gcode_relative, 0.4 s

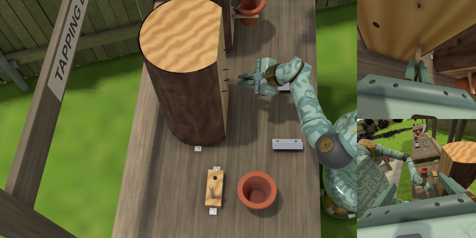R 464 -96 532, -17 91 -37, 98 20 5, 110. L 553 116 148, 79 -10 -60, 14 -93 35, 11. Base. Camera 370 871 1384, 25 -41 -88, -95 -27 -14

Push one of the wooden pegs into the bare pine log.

T2 G91 G1 X9.7 Y2.3 Z0.2 A0.0 B0.0 C0.0 S0.0
